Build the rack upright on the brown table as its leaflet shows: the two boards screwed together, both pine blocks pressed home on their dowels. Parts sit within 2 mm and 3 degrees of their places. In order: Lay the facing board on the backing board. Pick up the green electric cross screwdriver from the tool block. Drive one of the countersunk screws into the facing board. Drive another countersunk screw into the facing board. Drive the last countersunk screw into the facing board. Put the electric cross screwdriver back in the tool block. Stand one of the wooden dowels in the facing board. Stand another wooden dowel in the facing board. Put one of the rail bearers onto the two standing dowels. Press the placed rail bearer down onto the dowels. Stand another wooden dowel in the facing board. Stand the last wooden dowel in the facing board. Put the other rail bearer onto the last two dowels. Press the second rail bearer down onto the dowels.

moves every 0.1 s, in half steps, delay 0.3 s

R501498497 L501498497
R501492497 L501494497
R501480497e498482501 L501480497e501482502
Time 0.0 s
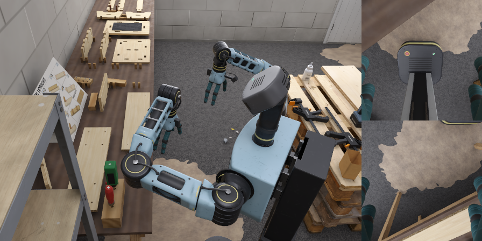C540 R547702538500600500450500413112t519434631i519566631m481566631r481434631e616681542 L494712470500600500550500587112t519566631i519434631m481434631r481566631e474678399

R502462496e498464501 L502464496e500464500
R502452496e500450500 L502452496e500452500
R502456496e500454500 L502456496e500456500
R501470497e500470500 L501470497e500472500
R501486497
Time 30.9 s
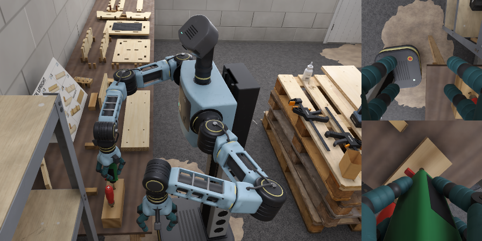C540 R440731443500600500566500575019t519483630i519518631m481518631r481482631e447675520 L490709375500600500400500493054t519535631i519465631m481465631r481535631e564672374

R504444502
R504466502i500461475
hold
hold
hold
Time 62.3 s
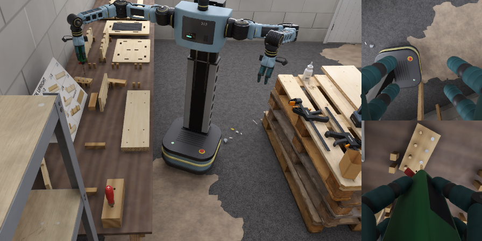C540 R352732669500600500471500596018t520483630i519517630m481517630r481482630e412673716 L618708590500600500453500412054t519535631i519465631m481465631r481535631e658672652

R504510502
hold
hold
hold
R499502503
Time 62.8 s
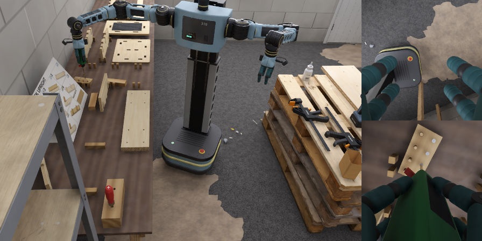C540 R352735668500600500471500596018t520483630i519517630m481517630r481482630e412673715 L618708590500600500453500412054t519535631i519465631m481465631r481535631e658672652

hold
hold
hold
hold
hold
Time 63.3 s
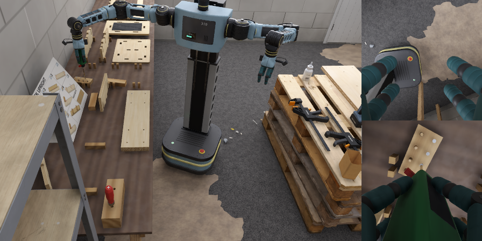C540 R352735668500600500471500596018t520483630i519517630m481517630r481482630e412673715 L618708590500600500453500412054t519535631i519465631m481465631r481535631e658672652

hold
hold
hold
hold
Rt498526486i501461475m501462475r501539475
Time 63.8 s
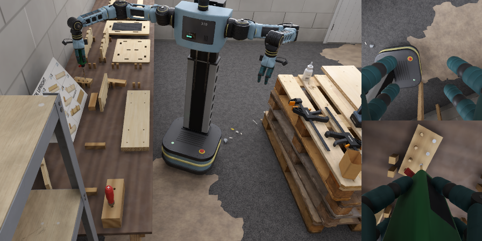C540 R352735668500600500471500596018t520483630i519517630m481517630r481482630e412673715 L618708590500600500453500412054t519535631i519465631m481465631r481535631e658672652

Ri501461475m501462475r501539475
Ri501461475m501461475r501539475
Ri501461475m501461475r501539475
R501488502i501461475m501461475r501539475
R501468502i501461475m501461475r501539475
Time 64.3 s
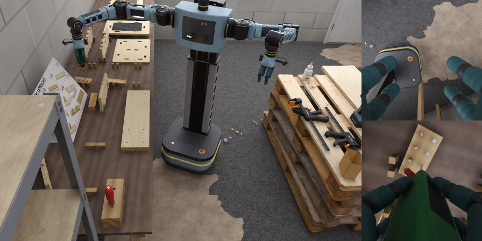C540 R352735668500600500471500596018t519483630i519517630m481517630r481482630e412673715 L618708590500600500453500412054t519535631i519465631m481465631r481535631e658672652

R507450500i501461475m501461475r501539475
R522438500i501461475m501461475r501539475
R551442494i501461475m501461475r501539475
R585454490i501461475m501461475r501539475e516490552
R613466485e520492561
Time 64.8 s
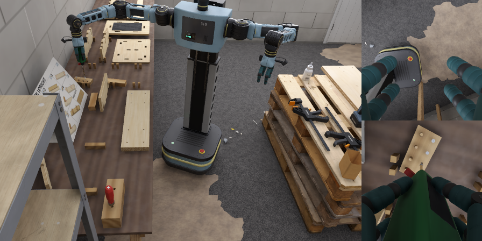C540 R353729668500600500471500596018t519483630i519517630m481517630r481482630e412672717 L617708590500600500453500412054t519535631i519465631m481465631r481535631e658672652

R628472482e524496559
R636472482
R637474481
R639474480
R637478476
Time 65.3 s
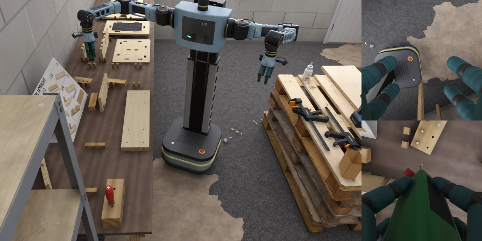C540 R375721665499600500471499596018t519483630i519517630m481517630r481482630e417670729 L618708590500600500453500412054t519535631i519465631m481465631r481535631e658672652

R636482472
R634488466
R633494457
R631502451
R628508443
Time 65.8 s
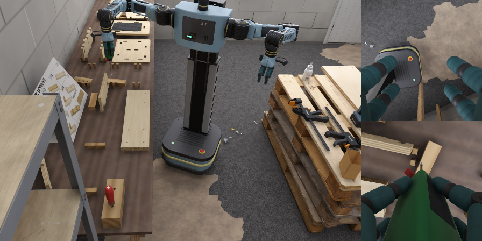C540 R404717659499600500471499596018t519483630i519517630m481517630r481482630e420669733 L618708590500600500453500412054t519535631i519465631m481465631r481535631e658672652

R626512440
R624514436
R623516435
R619516437
R614514441e484518378
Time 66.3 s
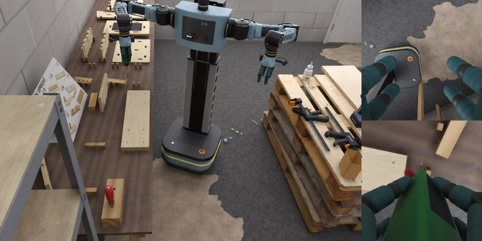C540 R431719646499600501471499596018t519483630i519517630m481517630r481482630e413671720 L618708590500600500453500412054t519535631i519465631m481465631r481535631e658672652

R599512449e493512391
R578508461
R549504476
R525500490
hold
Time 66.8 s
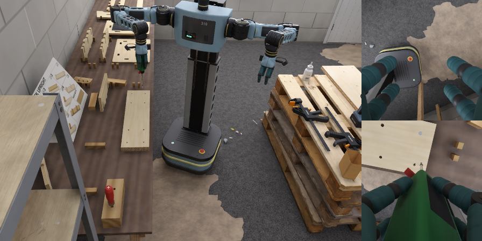C540 R453723634499600501471499596018t519483630i519517630m481517630r481482630e410675696 L618709590500600500453500412054t519535631i519465631m481465631r481535631e658671653

hold
hold
hold
hold
hold
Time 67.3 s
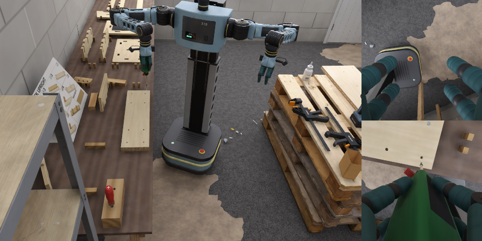C540 R456723632500600500471500596018t519483630i519517630m481517630r481482630e410675692 L618708590500600500453500412054t519535631i519465631m481465631r481535631e658671653

R498498504
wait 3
R499500503
R496510501
R490520500
R487524499
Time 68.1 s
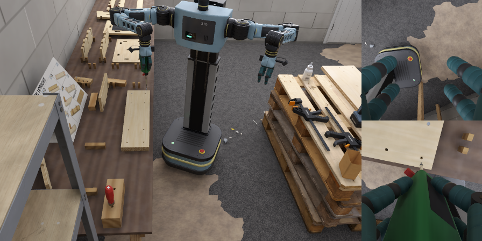C540 R456723632500600500471500596018t519483630i519517630m481517630r481482630e410675693 L618708590500600500453500412054t519535631i519465631m481465631r481535631e658671653

R491522501
R497518502
R499516503
R501518502
R501520502
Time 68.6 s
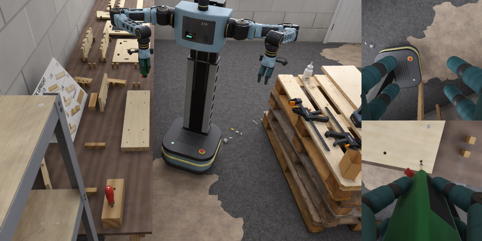C540 R454728632500600501471500596018t519483630i519517630m481517630r481482630e410676694 L618708590500600500453500412054t519535631i519465631m481465631r481535631e658671653

R501524502
R499524503
R499516503
hold
R499508503
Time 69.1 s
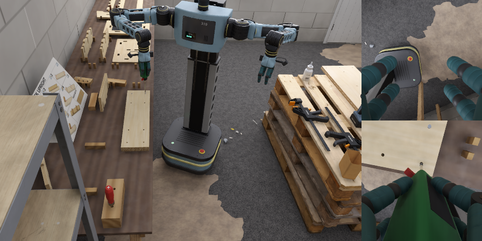C540 R454733632500600501471499596018t519483630i519517630m481517630r481482630e410678694 L618708590500600500453500412054t519535631i519465631m481465631r481535631e658671653

hold
hold
hold
R499508503
hold
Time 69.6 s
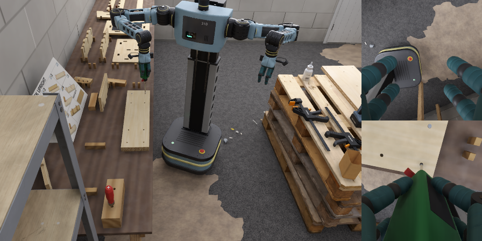C540 R454733632500600500471500596018t519483630i519517630m481517630r481483630e410678694 L618709590500600500453500412054t519535631i519465631m481465631r481535631e658671652

hold
hold
R498508501
hold
hold
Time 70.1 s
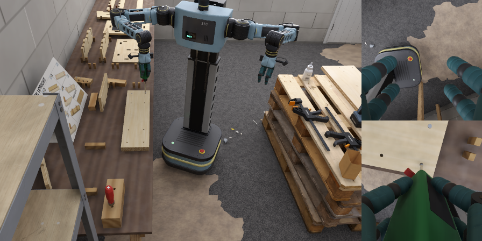C540 R455734632500600500471500596018t519483630i519517630m481517630r481483630e410678694 L618709590500600500453500412054t519535631i519465631m481465631r481535631e658671652

R499508503
hold
hold
R499508503
hold
